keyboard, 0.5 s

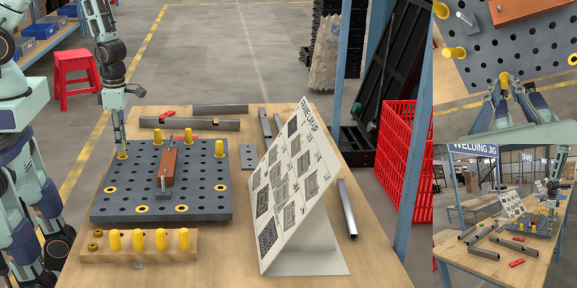R -302 612 1347, 0 100 0, 0 0 -100, 23. Base. Camera 1523, -1 42 91, 100 2 0

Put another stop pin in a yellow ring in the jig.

> f9 w1 x11
